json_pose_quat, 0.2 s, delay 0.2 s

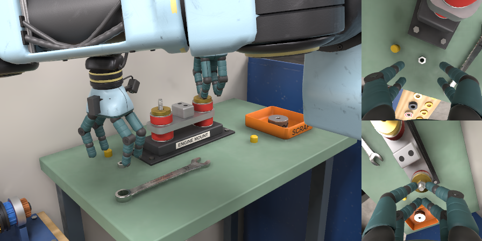R 485 -79 110, 0 0 -100, 89 -45 0, 13, tips 18 -15 130, 19 14 131, -19 6 130, -19 -6 130. L 483 182 41, 0 -1 -100, -93 -36 0, 66, tips 18 42 130, 19 -41 131, -19 -41 131, -19 41 131. Base. Camera -119 495 346, 73 -59 -35, -64 -77 -4
{"right": {"position": [0.485, -0.079, 0.110], "rotation": [0.002, 0.851, 0.525, 0.001], "gripper": 0.013, "thumb": [0.018, -0.015, 0.130], "index": [0.019, 0.014, 0.131], "middle": [-0.019, 0.006, 0.130], "ring": [-0.019, -0.006, 0.130]}, "left": {"position": [0.483, 0.182, 0.041], "rotation": [0.001, 0.825, -0.566, 0.003], "gripper": 0.066, "thumb": [0.018, 0.042, 0.130], "index": [0.019, -0.041, 0.131], "middle": [-0.019, -0.041, 0.131], "ring": [-0.019, 0.041, 0.131]}, "base": [0.000, 0.000, 0.000]}

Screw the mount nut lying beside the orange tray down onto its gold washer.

{"right": {"position": [0.475, -0.065, 0.110], "rotation": [0.002, 0.999, 0.046, 0.000], "gripper": 0.000, "thumb": [0.018, -0.011, 0.129], "index": [0.019, 0.007, 0.128], "middle": [-0.019, 0.000, 0.127], "ring": [-0.019, 0.001, 0.127]}, "left": {"position": [0.482, 0.182, 0.041], "gripper": 0.067, "thumb": [0.019, 0.042, 0.130], "middle": [-0.019, -0.042, 0.131], "ring": [-0.019, 0.042, 0.131]}}
